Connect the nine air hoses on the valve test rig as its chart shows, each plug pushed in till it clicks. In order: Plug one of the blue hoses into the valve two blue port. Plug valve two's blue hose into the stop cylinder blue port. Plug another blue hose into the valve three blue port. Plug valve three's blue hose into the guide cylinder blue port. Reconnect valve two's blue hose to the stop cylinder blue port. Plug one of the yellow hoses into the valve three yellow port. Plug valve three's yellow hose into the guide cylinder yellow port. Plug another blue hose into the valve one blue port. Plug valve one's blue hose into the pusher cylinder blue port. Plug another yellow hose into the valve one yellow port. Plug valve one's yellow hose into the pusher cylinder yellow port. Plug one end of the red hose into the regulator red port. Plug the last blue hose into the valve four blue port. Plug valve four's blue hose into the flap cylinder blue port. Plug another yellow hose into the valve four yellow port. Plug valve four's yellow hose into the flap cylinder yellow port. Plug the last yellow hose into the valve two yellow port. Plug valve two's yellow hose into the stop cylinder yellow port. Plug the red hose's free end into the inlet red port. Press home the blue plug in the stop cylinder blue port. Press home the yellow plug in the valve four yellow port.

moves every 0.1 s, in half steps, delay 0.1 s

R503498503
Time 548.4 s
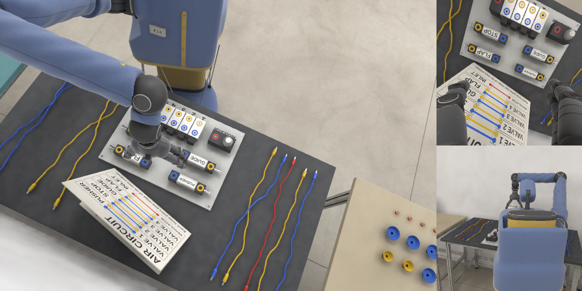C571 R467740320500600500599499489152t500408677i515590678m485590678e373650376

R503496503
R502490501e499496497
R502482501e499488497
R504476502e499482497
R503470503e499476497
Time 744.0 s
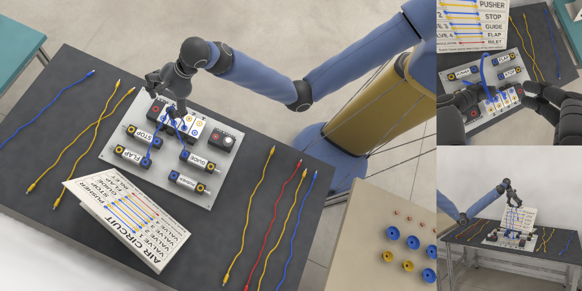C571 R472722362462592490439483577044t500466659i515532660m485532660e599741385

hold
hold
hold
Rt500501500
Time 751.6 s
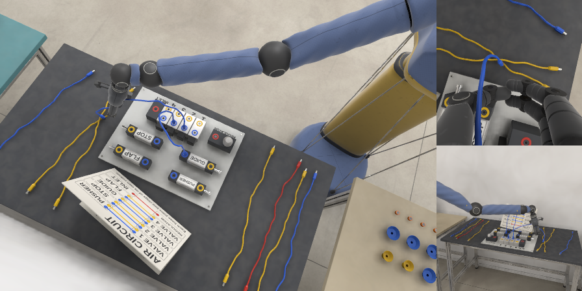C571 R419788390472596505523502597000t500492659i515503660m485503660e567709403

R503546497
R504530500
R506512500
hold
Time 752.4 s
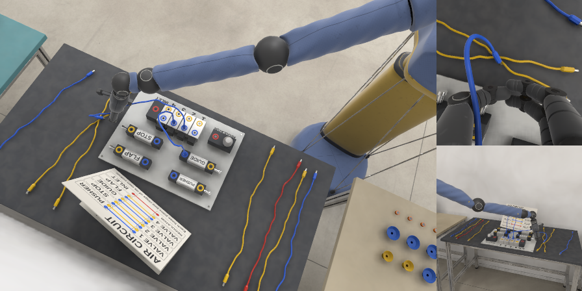C571 R417798390471596505523502597000t500492659i515503660m485503660e564704402

R511492500
R513492501
R513492501
hold
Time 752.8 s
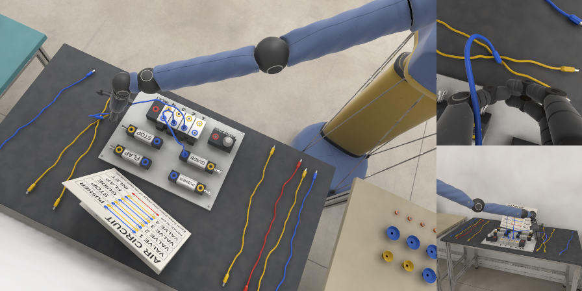C571 R418798390471596505523502597000t500492659i515503660m485503660e565706402

hold
hold
hold
hold
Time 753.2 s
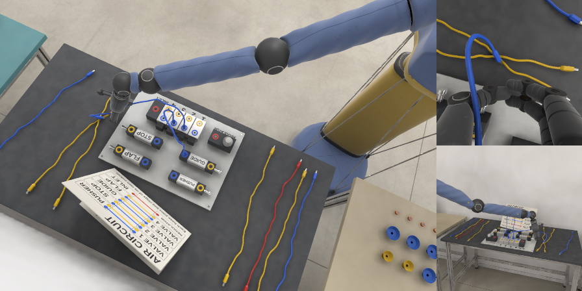C571 R418798390471596505523502597000t500492659i515503660m485503660e565706402

hold
hold
hold
hold
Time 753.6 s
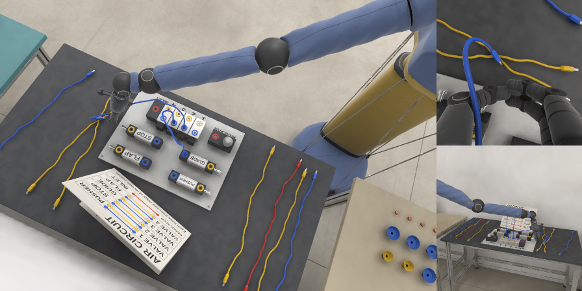C571 R418798390471596505523502597000t500492659i515503660m485503660e565706402

hold
hold
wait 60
R507484494
R504476491
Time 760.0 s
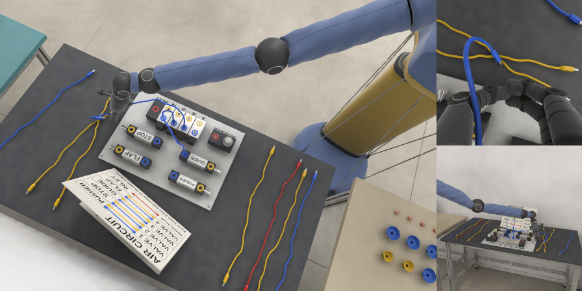C571 R418798390471596505523502597000t500492659i515503660m485503660e565706402

R503472488
R503472488
R506480492
hold
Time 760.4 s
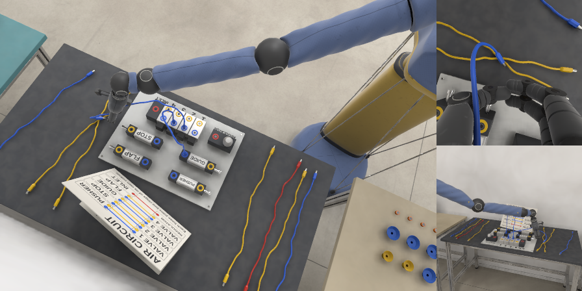C571 R417793387471596505523502597000t500492659i515503660m485503660e565705401

hold
hold
hold
R506492500
hold
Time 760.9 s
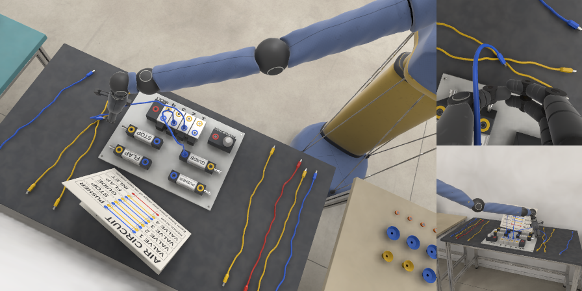C571 R417793387471596505523502597000t500492659i515503660m485503660e565705401

hold
hold
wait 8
R511494500 B500499500
R512494498 B500498500
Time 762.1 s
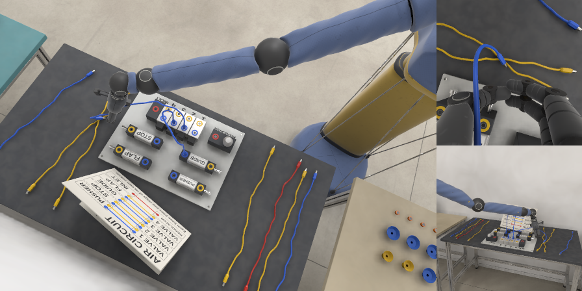C571 R417793387471596505523502597000t500492659i515503660m485503660e565705401

R512494498 B501498500
R512494498 B501497500
R514494497 B501497500
R514494497 B500496500
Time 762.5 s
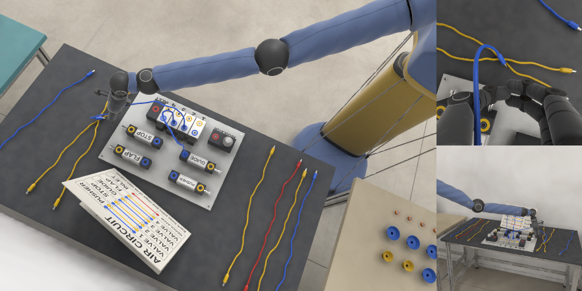C571 R417793387471596505523502597000t500492659i515503660m485503660e565708401

R514494497 B500496500
R514494497 B501495500
R515494495 B501495500
R515496495 B501494500
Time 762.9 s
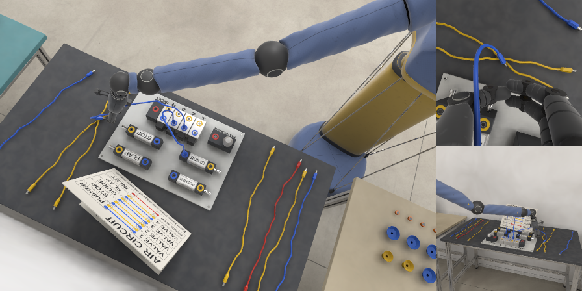C571 R417793387471596505523502597000t500492659i515503660m485503660e566711402

R515496495 B501494500
R517494496 B501494500
R519494495e498500504 B501493500
R520496493e498500504 B501492500
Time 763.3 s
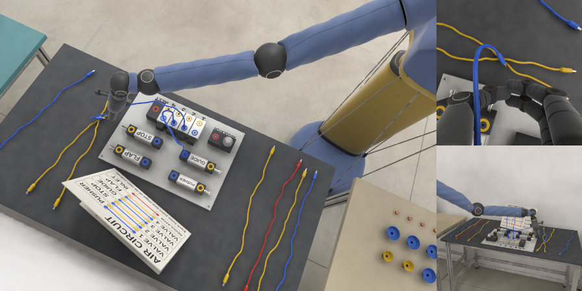C571 R417793387471596505523502597000t500492659i515503660m485503660e566716404

R518496494 B502492500
R518496493 B502492500
R520494493 B502491500
R521494491 B501491500
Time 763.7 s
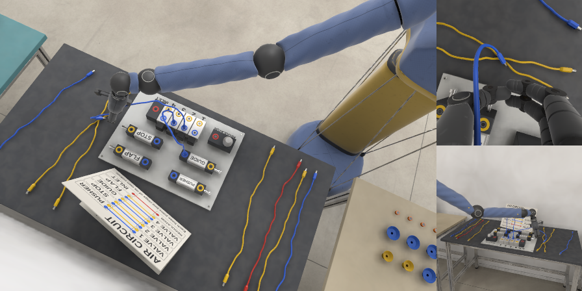C571 R417793387471596505523502597000t500492659i515503660m485503660e566720406

R522496494 B501490500
R523494492 B502490500
R523496492 B502489500
R524498490 B502489500
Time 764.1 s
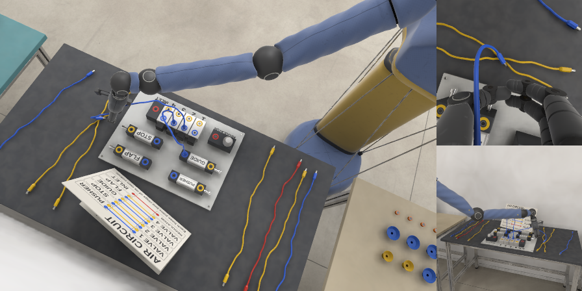C571 R417793387471596504523502597000t500492659i515503660m485503660e566725408

R524496490 B502489500
R526496489 B502488500
R526496489 B502488500
R525494491 B502487500
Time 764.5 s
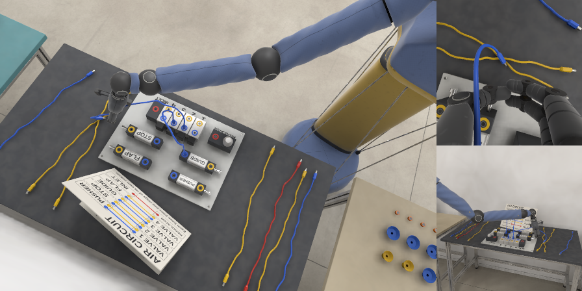C571 R418793387471596505522502597000t500492659i515503660m485503660e566730410

R525496491 B502487500
R528498490 B502487500
R529496488 B502487500
R529494488 B503486500
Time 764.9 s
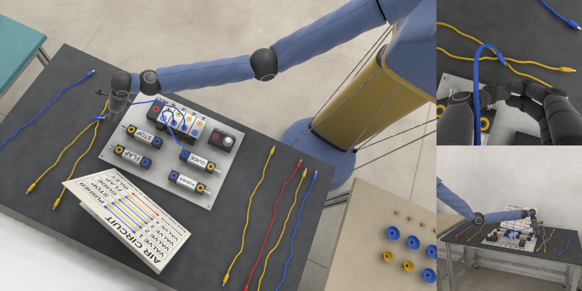C571 R418793387471596505523502597000t500492659i515503660m485503660e566735413

R529496488 B503486500
R529498488 B502485500
R529496488 B502485500
R531494489 B503485500
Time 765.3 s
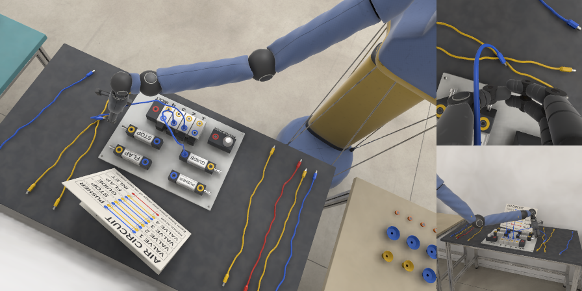C571 R418793387471596505522502597000t500492659i515503660m485503660e564739415

R531496487 B503485500
R532498485 B503484500
R532496485 B503484500
R531496487 B503484500
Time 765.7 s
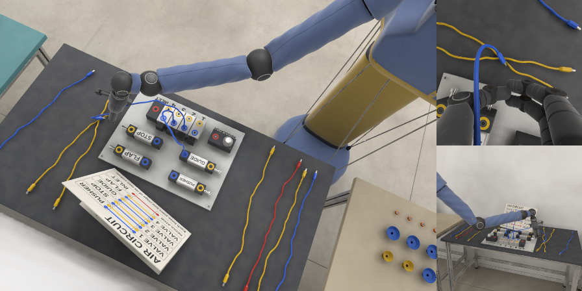C571 R418793386471596504522502597000t500492659i515503660m485503660e563743418

R531496487 B502484500
R534494486 B503483500
R536498487 B503483500
R534498486 B503483500
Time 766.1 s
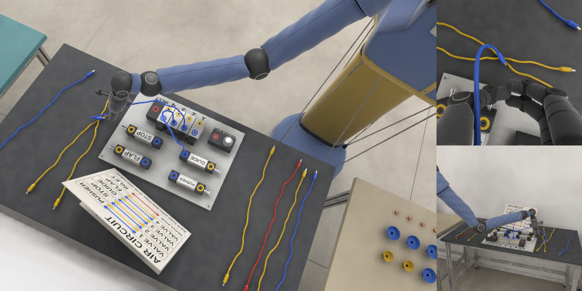C571 R418793387471596504522502597000t500492659i515503660m485503660e561747422

R532496485 B503483500
R534494486 B503482500
R534498486 B503482500
R536498487 B503482500
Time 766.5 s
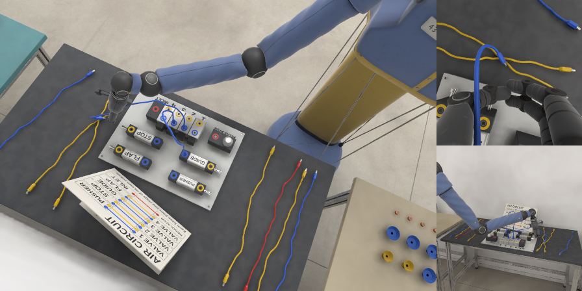C571 R418793387471596505523502597000t500492659i515503660m485503660e559750426

R534496486 B503483500
R537496485 B503482500
R537494485 B503482500
R535496484 B503482500
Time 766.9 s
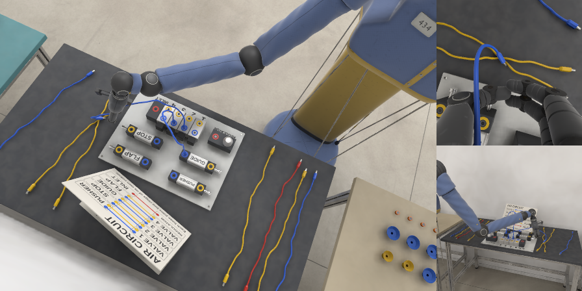C571 R418793387471596505522502597000t500492659i515503660m485503660e557754431

R535498484 B503482500
R535498484 B503482500
R537496485 B503482500
R537494485 B503481500
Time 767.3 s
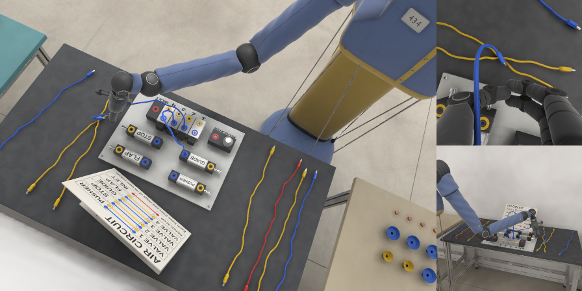C571 R418793387471596505523502597000t500492659i515503660m485503660e554756436

R537496485 B503481500
R534498486 B504482500
R535496484 B504482500
R537496483 B503481500
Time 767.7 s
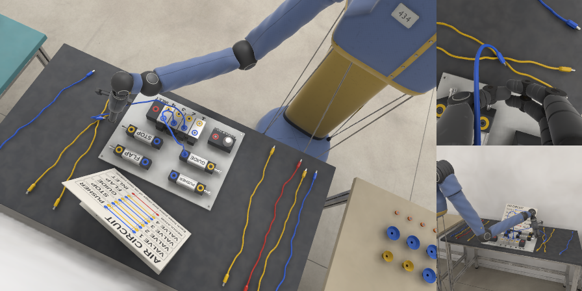C571 R418793387471596504522502597000t500492659i515503660m485503660e551759441

R537498485 B503482500
R536496487 B503482500
R535494484 B503482500
R535496484 B503482500
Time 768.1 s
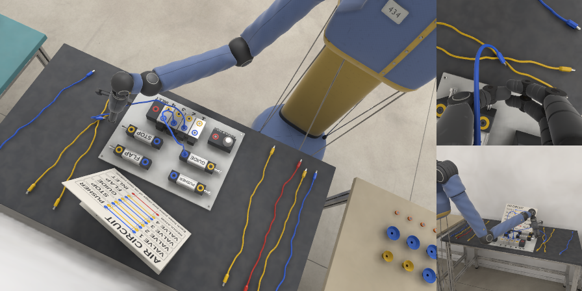C571 R418793387471596505522502597000t500492659i515503660m485503660e547760446

R537498485 B503482500
R534498486 B503482500
R534496486 B503482500
R535496484e513508499 B503482500
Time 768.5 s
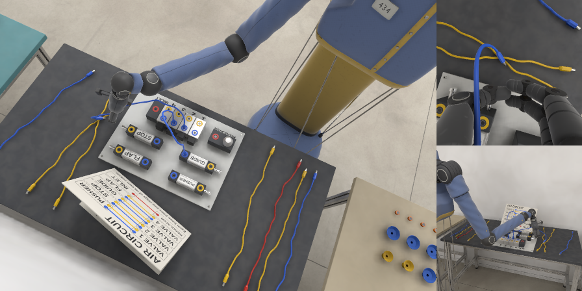C571 R418793387471596505522502597000t500492659i515503660m485503660e543762452

R535496484e515508500 B503482500
R534496486e513506501 B503482500
R534496486e510504502 B503483500
R534496486e511506500 B503483500
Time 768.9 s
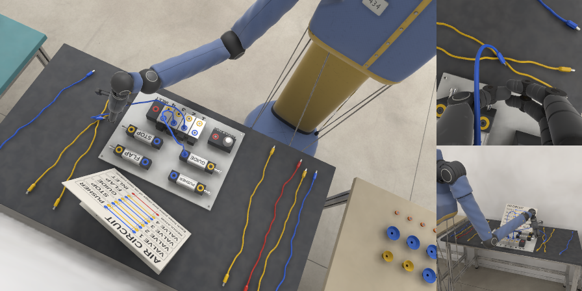C571 R418793387471596505523502597000t500492659i515503660m485503660e539764457

R534496486e511504500 B503483500
R531496487e508504501 B503483500
R532496485e508504501 B503484500
R532498485e508504501 B503484500
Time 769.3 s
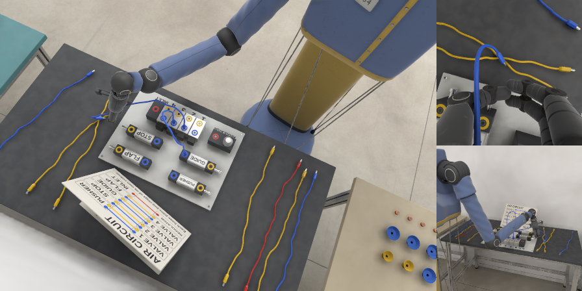C571 R418793387471596505522502597000t500492659i515503660m485503660e535765462

R531496487e508504501 B503484500
R531494487e508504501 B503484500
R531498487e509504499 B502484500
R531498487e508502501 B502485500
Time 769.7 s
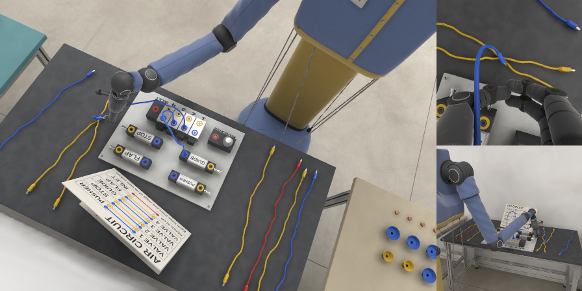C571 R418793386471596505522502597000t500492659i515503660m485503660e531765467

R529496488e506502500 B503485500
R530494486e504502500 B503485500
R527498487e505502498 B502485500
R529498488e507504499 B502486500
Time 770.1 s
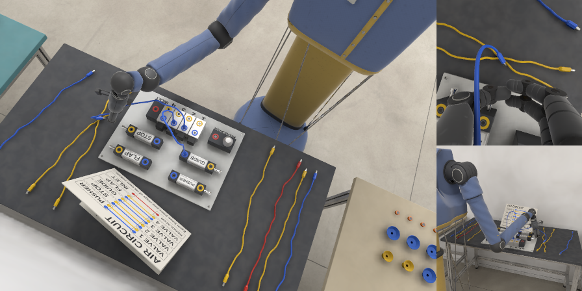C571 R418793386471596505522502597000t500492659i515503660m485503660e526766471

R528496490e507502499 B502487500
R528494490e504502500 B503487500
R526496489e504502500 B503487500
R526498489e505502498 B502487500
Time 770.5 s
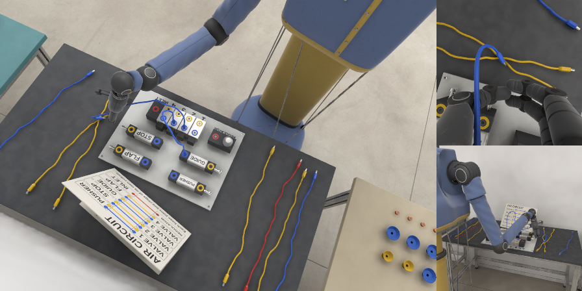C571 R418793387471596505522502597000t500492659i515503660m485503660e522766475

R524498489e505502498 B502487500
R524496490e503502497 B502488500
R524496490e503502497 B502489500
R524496490e503502497 B502489500
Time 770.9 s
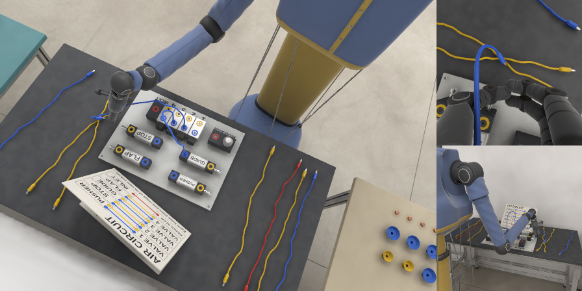C571 R417793387471596505522502597000t500492659i515503660m485503660e518766478

R524496490e503502497 B502489500
R521498491e503502497 B502490500
R521496491e503502497 B501490500
R520496493e503500497 B501490500
